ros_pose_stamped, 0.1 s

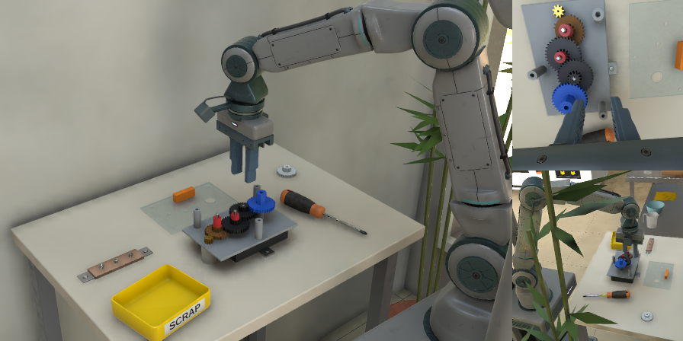R 479 195 979, 0 1 -100, 100 4 0, 30. Camera -422 875 1617, 68 -54 -49, -61 -79 2
pose: {position: {x: 0.4785, y: 0.1945, z: 0.9792}, orientation: {x: -0.692, y: -0.722, z: -0.003, w: 0.001}}
gripper: {position: 0.0304}

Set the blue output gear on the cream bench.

pose: {position: {x: 0.4441, y: 0.1861, z: 0.9768}, orientation: {x: -0.692, y: -0.722, z: 0.000, w: 0.003}}
